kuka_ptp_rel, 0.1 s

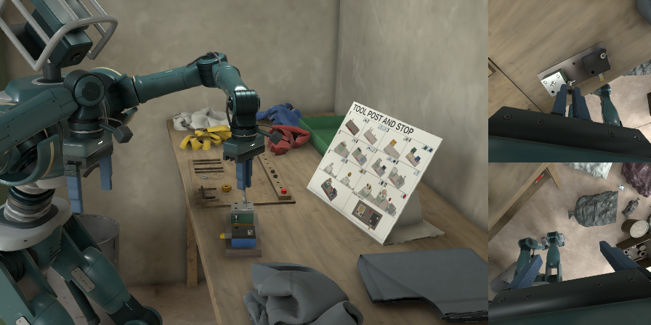R joints 135 81 -102 127 -64 111 -130, 290 -331 1059, 0 0 -100, 0 -100 0, 110. L joints 106 25 -103 90 -76 85 39, 482 91 946, 0 1 -100, -40 -92 -1, 12. Torso joints 329. Base. Camera 857 -1369 1519, -24 92 -32, 97 25 0

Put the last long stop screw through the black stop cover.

L: PTP_REL {A1 -1.00, A2 -2.67, A3 -0.24, A4 -1.44, A5 -0.35, A6 -1.01, A7 3.85}
L: GRIP(0.0)
